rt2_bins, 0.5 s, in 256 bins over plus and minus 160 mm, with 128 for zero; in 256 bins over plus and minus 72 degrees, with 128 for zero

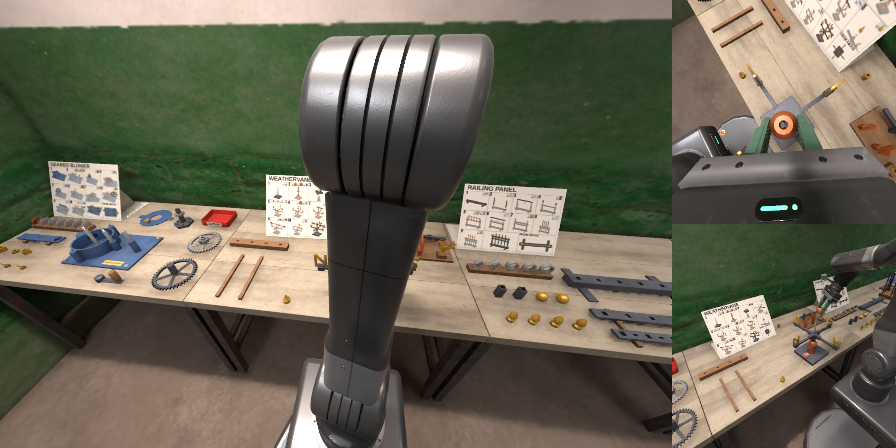R 434 -32 314, 22 44 -87, 89 -45 0, 37. Base. Head 7 38. Camera -84 11 736, 79 10 -61, 12 -99 0

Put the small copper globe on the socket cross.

0 131 133 116 128 128 128 201 128 128 128 128 128
